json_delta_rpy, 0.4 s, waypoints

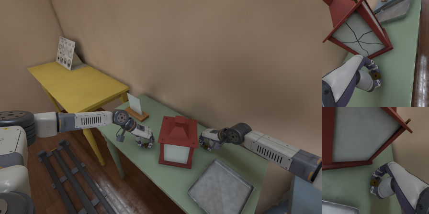R 619 -29 798, 0 0 -100, 57 82 0, 17, tips 15 31 124, 24 62 125, 6 63 124, -10 43 56, -22 42 51. L 512 268 798, 0 0 -100, -43 90 0, 18, tips 15 -30 124, 23 -62 125, 6 -63 125, -10 -43 56, -22 -42 51. Base. Camera 130 31 1407, 73 28 -62, 36 -93 0

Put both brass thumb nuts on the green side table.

{"right": {"position": {"x": 0.4, "y": -0.2, "z": 1.0}, "rotation": {"roll": 0.0, "pitch": 0.0, "yaw": 0.6}, "grip": 0.57, "thumb": {"thumb_x": -0.2, "thumb_y": -20.2, "thumb_z": 0.1}, "index": {"index_x": -0.2, "index_y": 20.8, "index_z": 0.1}, "middle": {"middle_x": 0.0, "middle_y": 20.3, "middle_z": 1.1}, "ring": {"ring_x": 0.0, "ring_y": -1.5, "ring_z": 4.1}, "little": {"little_x": 0.5, "little_y": -1.5, "little_z": 3.0}}, "left": {"position": {"x": 0.0, "y": 0.0, "z": -0.3}, "rotation": {"roll": 0.0, "pitch": -0.1, "yaw": 0.9}, "grip": 0.35, "thumb": {"thumb_x": 0.0, "thumb_y": 7.7, "thumb_z": 0.0}, "index": {"index_x": 0.0, "index_y": -9.0, "index_z": 0.1}, "middle": {"middle_x": 0.0, "middle_y": -7.9, "middle_z": 0.0}, "ring": {"ring_x": 0.0, "ring_y": 1.5, "ring_z": 4.1}, "little": {"little_x": 0.0, "little_y": 0.5, "little_z": 3.5}}, "base": {"forward": 0.0, "left": 0.2, "turn_left": 0.0}}
